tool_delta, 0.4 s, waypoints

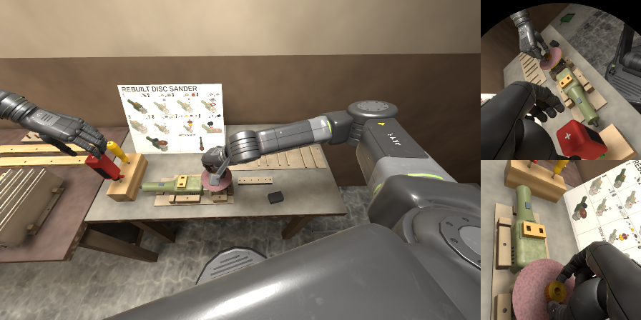R -85 510 311, 0 100 0, -84 0 54, 14, tips 14 27 124, 15 68 125, 6 45 64, -10 42 57, -22 42 52. L -452 389 307, 0 100 0, -100 0 5, 62, tips 15 -8 124, 21 -85 125, 4 -86 125, -12 -86 122, -28 -88 109. Base. Head -17 53. Camera 641, 0 81 59, 100 0 0

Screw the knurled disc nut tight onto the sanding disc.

R500500501500500592486t501505498i501493499m500500500r500499500l500500500 L500500500500500500499t500500500i500499500m500500500r500500500l500501500 B500500500
